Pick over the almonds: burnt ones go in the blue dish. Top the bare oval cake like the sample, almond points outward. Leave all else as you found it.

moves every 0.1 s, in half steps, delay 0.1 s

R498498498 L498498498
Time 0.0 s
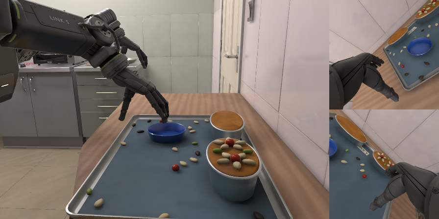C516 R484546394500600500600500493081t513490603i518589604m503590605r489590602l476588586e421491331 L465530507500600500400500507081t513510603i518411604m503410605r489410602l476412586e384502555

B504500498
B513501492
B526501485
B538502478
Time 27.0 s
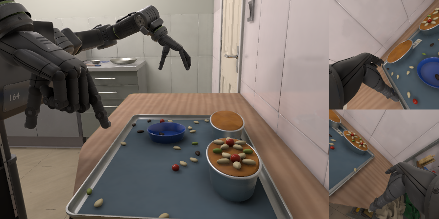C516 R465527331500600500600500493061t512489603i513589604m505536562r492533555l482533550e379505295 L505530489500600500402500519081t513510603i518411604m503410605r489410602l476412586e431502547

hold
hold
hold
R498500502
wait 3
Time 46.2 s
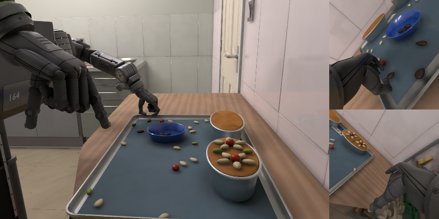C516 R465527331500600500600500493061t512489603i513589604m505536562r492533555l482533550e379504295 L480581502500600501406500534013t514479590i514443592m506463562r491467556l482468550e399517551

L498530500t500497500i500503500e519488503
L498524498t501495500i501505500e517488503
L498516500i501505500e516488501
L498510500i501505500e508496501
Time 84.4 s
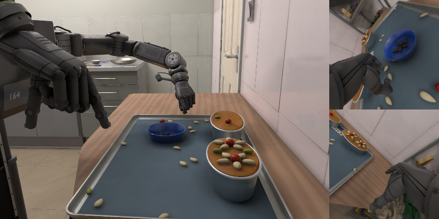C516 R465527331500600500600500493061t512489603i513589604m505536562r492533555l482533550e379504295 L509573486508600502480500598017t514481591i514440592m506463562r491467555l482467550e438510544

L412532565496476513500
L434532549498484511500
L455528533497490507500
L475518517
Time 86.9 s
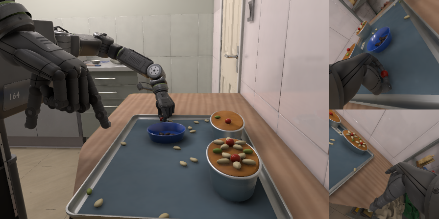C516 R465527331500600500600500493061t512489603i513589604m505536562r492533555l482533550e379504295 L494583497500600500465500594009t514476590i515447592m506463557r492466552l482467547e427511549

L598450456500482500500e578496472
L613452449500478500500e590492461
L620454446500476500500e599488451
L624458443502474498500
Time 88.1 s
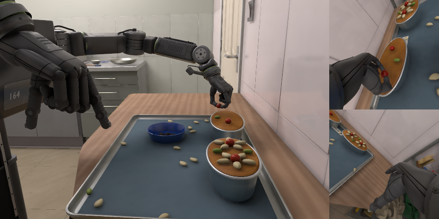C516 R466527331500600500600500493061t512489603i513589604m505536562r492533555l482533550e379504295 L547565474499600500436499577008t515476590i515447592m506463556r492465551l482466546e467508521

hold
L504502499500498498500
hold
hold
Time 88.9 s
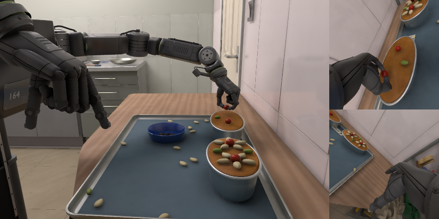C516 R465527331500600500600500493061t512489603i513589604m505536562r492533555l482533550e379504295 L551567472500600500434500575008t515476590i515447592m506463556r492465551l482466546e470509517

L498524500t500498499i500503499
L498520500t500499500i500501500
L498514500t500501500i500499500
L498508500t500502500
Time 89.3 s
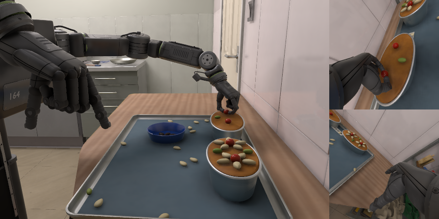C516 R465527331500600500600500493061t512489603i513589604m505536562r492533555l482533550e379504295 L551571472500600500434500575009t515476591i515447592m506463556r492465551l482466546e470511517

Lt500503500i500498500
Lt500503500i500497500
L496496501
L496486501t499500500i500497500m500500502r500500501l500500501
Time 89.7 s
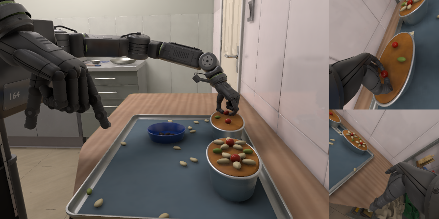C516 R465527331500600500600500493061t512489603i513589604m505536562r492533555l482533550e379504295 L551572472500600500434500575014t515480591i515444592m506463556r492465551l482466546e470512516

L491474496500502500500r500500502
L476470480500506500500i499499500m500500504
L454472460500514500500r500500502l500500501e493474516
L429480436502522502500m500500503l500500501e489476516
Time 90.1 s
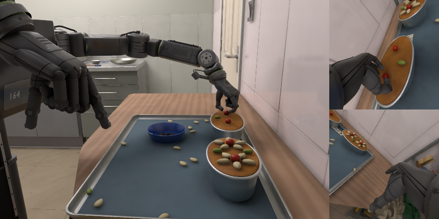C516 R465527331500600500600500493061t512489603i513589604m505536562r492533555l482533550e379504295 L550568470500600500435500576014t514479591i515442592m506463559r492466552l482466547e469510517

L412486418502530502500r500500502l500500501e488478514
L400492408503536504500l500500501
L393496404503540504500m499500501l500500501
L393498402505544503500r500500501l500500501
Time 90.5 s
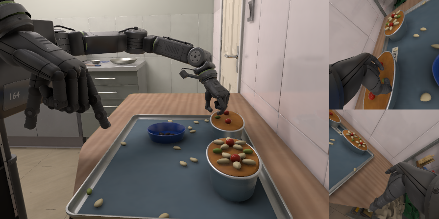C516 R465527331500600500600500493061t512489603i513589604m505536562r492533555l482533550e379504295 L534566455499600502451498587014t514479591i514442592m506463562r492466554l482466548e467506520

L393502402505546503500l500500501
L395502403505548503500e518496474
L397502405505550503500e521492468
L398504409504550501500l501501501e524496463
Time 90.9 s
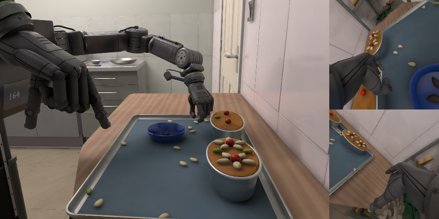C516 R465527331500600500600500493061t512489603i513589604m505536562r492533555l482533550e379504295 L519566441499600505472495596014t514479591i514442592m505463562r492466555l482466549e469506519

L400504410504550501500e528498452
L400504410504550501500e529496448
L401504412504550501500
L400504410504548501500
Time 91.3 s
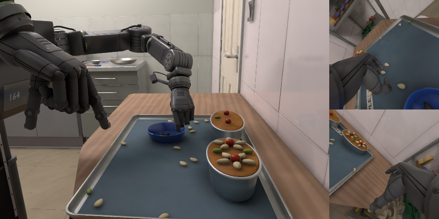C516 R465527331500600500600500493061t512489603i513589604m505536562r492533555l482533550e379504295 L503567427501600508500492600014t514479591i514442592m505463562r492466555l482467550e473504512

L398506409504548501500
L396508407504548499500
L393508406504548499500e530504407
L393510404502544500500e526502400
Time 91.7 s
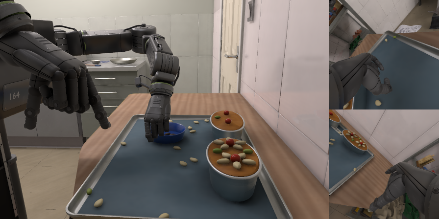C516 R465527331500600500600500493061t512489603i513589604m505536562r492533555l482533550e379504295 L485568409504599511530488595014t514479591i514442592m505463562r492466555l482467550e479505497

L393510406502542500500e521498394
L400512410502536500500
L410514421502530500500
L428516438502522500500
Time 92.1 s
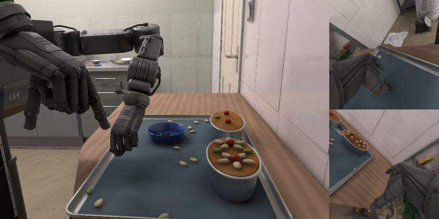C516 R465527330500600500600500493061t512489603i513589604m505536562r492533555l482533550e379504295 L471570396506599512548487587014t514479591i514442592m505463562r492466555l482467550e482504483

L447516457500514500500
L469512477
hold
hold
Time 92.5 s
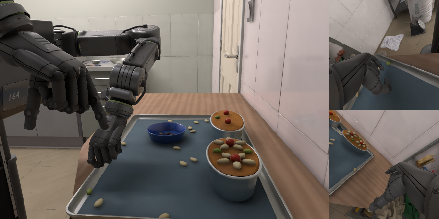C516 R465527330500600500600500493061t512489603i513589604m505536562r492533555l482533550e379504295 L463573388507599512555486582014t514479591i514442592m505463562r492466555l482467550e482506472

hold
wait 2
Lt511495502i500496502m500501504r500500501
L498498502t530480500i498471506m499492526r500502513l500502504
Lt540464491i502453501m498457543r497481539l497494524
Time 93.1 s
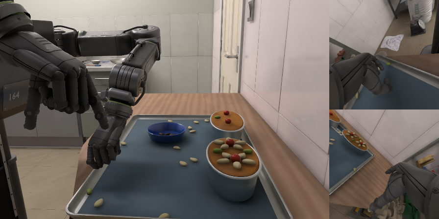C516 R465527330500600500600500493061t512489603i513589604m505536562r492533555l482533550e379504295 L462573388507599512555486583014t516478591i514442592m505464563r492466555l482467550e482507472

Lt531452478i505446488m499419527r493438541l489466537
Lt506450471i507467487m500419501r494412512l483434520
Lt495466476i507487491l485439501
Lt489482487i505496495r500474488l493466491
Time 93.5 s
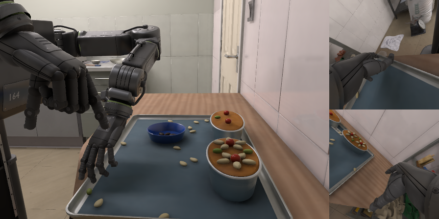C516 R465527330500600500600500493061t512489603i513589604m505536562r492533555l482533550e379504295 L462573388507599512555486583030t559431574i518385588m503393602r486413602l471439588e482507472

Lt493496500i503500500m500500499r500497497l498490493
Lt495505509i503505505m500541516r501524513l500504503
Lt491512514i502518514m500581499r504565506l506533511
Lt484517513i502522515m501582465r506582474l515562494
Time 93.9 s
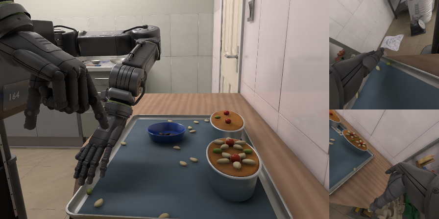C516 R465527330500600500600500493061t512489603i513589604m505536562r492533555l482533550e379504295 L462573388507599512555486583019t548415566i523384586m504385597r486389591l465404578e482506472

Lt484514508m502551451r505560453l515558467
Lt487508504i500509505r502522456l515531458
Lt494502500i500504502l506505472
Lt498502500m500500494l499500491
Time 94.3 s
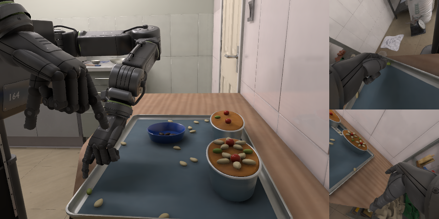C516 R465527330500600500600500493061t512489603i513589604m505536562r492533555l482533550e379504295 L462573388507599512555486583000t530432579i525405601m505467560r492469557l482469556e482506472

L498500502t500503500m500499496r500500497l500500497
L498502502t500503501
L498508502
L498516502
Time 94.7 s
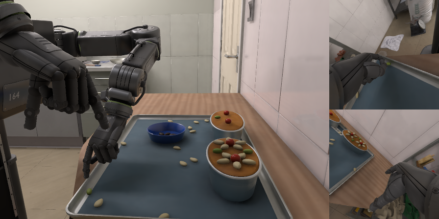C516 R465527330500600500600500493061t512489603i513589604m505536562r492533555l482533550e379504295 L462573388507599512555486583000t528434579i525407602m505466554r491469550l481469546e482507472

L498522502
L499526504
L499526504
L498522502
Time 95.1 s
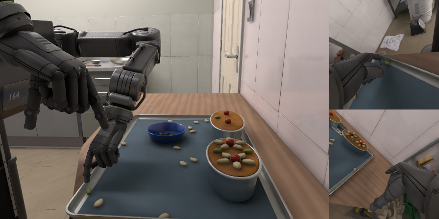C516 R465527330500600500600500493061t512489603i513589604m505536562r492533555l482533550e379504295 L462576388507599512555486583000t528435579i525407602m505466554r492469549l481469546e482509472

L498516502
L498512502
L498508502
L498506502
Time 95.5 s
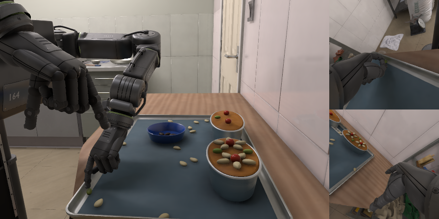C516 R465527330500600500600500493061t512489603i513589604m505536562r492533555l482533550e379504295 L462580388507599512555486582000t528435579i525407602m505466554r492469549l481469546e482511471

hold
L501500504
L505500507
L514500512i499501500
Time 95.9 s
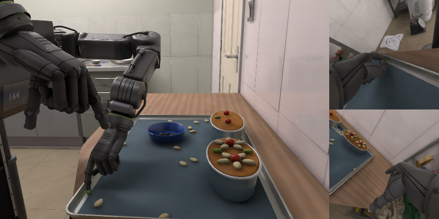C516 R465527330500600500600500493061t512489603i513589604m505536562r492533555l482533550e379504295 L463580388507599512555486582000t528435579i525407602m505466554r492469549l481469546e482511472

L523500514
L530498517e501498514
L534498520
L538498521
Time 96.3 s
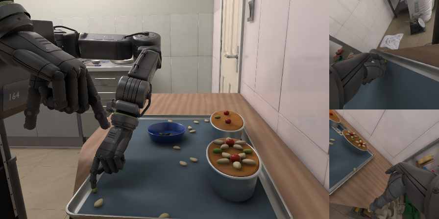C516 R465527330500600500600500493061t512489603i513589604m505536562r492533555l482533550e379504295 L466580390507599511555486582000t528435579i524407602m505466554r492469549l481469546e482511474

L539500523
L534500520
L532500519
L525500514
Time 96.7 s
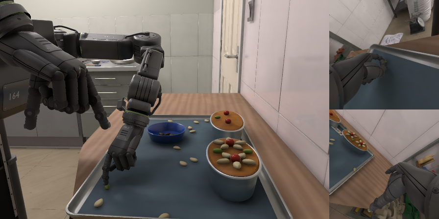C516 R465527330500600500600500493061t512489603i513589604m505536562r492533555l482533550e379504295 L473580393507599511555486583000t528435579i524408602m505466554r492469549l481469546e482512477

L516498511i501500500
hold
L503498506
L501492504i500501501
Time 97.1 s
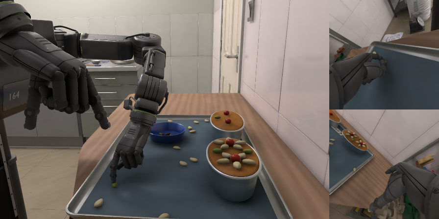C516 R465527330500600500600500493061t512489603i513589604m505536562r492533555l482533550e379504295 L476580395507599512555486582000t528435579i525407602m505466554r492469549l481469546e482513478

L498484502
L498472502
L498464502
L498464502i500499500
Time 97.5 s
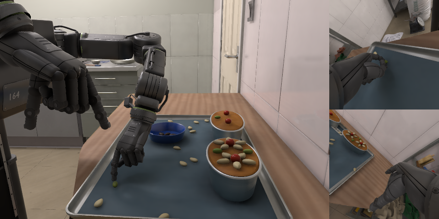C516 R465527330500600500600500493061t512489603i513589604m505536562r492533555l482533550e379504295 L476578395507599512555486583000t528435579i525408602m505466554r492469549l481469546e482512479

L498468502
hold
Li500500499
hold
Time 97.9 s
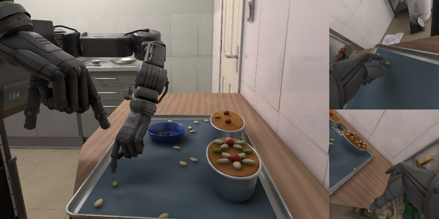C516 R465527330500600500600500493061t512489603i513589604m505536562r492533555l482533550e379504295 L476573395507599512555486583000t528435579i525407602m505466554r492469549l481469545e482509480

hold
hold
Lt500505507i498500501
Lt497524521i494501502m500499502r500499501
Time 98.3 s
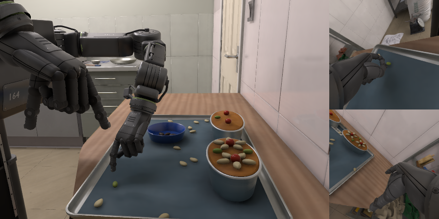C516 R465527330500600500600500493061t512489603i513589604m505536562r492533555l482533550e379504295 L476573395507599512555486583000t528435580i524407602m505466554r492469549l481469545e482509480

Lt492549526i491503502m500498505r500500501l501500501
Lt489561519i492504502m500499506r500499504l501499503
Lt488554506i494503501m500499505
Lt491534497m500498504
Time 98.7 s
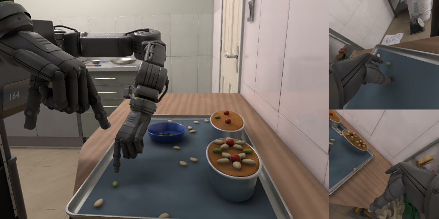C516 R465527330500600500600500493061t512489603i513589604m505536562r492533555l482533550e379504295 L476573395507599512555486583044t518493607i515410604m505465560r492468553l482468548e482509480

Lt495517496i498501500
Lr500499501l500500501
Lt499496501i499503501r500499502l500499502
L496498501500502498500t500490498i500507501e501492494
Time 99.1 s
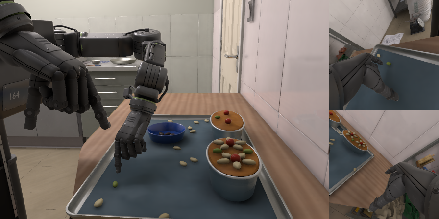C516 R465527330500600500600500493061t512489603i513589604m505536562r492533555l482533550e379504295 L476573395507599512555486583059t513509603i513412604m505463562r492467554l482468549e482509479

L494500499497506496500t500486493i500513494
L491500496495510495500t500487488i500514490
L489502494493512495500t500490488i500511487
L486502490491516494500t500489492i500510491
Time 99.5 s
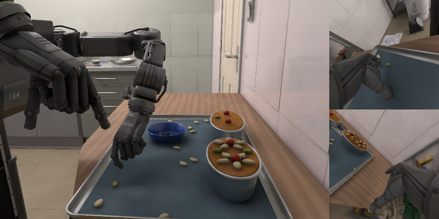C516 R465527330500600500600500493061t512489603i513589604m505536562r492533555l482533550e379504295 L475573394510599510557486581036t513493596i513427598m505463562r492467555l482467550e482508479

L484504491486520492500t501489497i501510496
L484504489484526491500t501490499i501510499
L482504489482530489500t500496500i500501500
L481504487477536488500t500499499i500501499m500500498r500500499l501500498
